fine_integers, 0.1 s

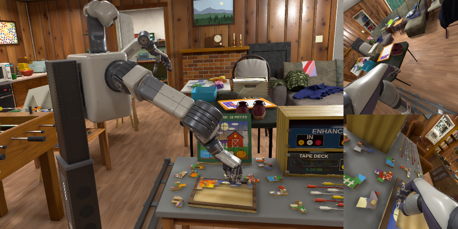R 417 -404 35, 2 -2 -100, 56 -83 3, 2, tips 15 38 125, 24 55 125, 6 55 126, -10 42 60, -21 40 54. L 550 296 446, 0 0 -100, -100 0 0, 96, tips 15 12 123, 21 -106 124, 4 -106 125, -13 -107 122, -28 -104 102. Base. Camera -387 -1172 611, 54 80 -25, 82 -57 -6
41714,-40448,3477,29840,9050,261,227,1457,3760,12458,2408,5461,12526,581,5514,12560,-964,4161,5995,-2138,4006,5405,55047,29553,44647,22215,-22207,9,9600,1508,1202,12308,2107,-10567,12423,401,-10620,12530,-1251,-10691,12154,-2811,-10437,10222,0,0,0

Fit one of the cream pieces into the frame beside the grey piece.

41713,-40436,3326,29878,8920,259,0,1451,3814,12458,2408,5466,12527,581,5521,12563,-968,4172,5985,-2096,4007,5438,55064,29556,44636,22214,-22206,5,9600,1508,1203,12308,2107,-10567,12423,401,-10620,12530,-1251,-10691,12154,-2811,-10437,10222,-6,4,3
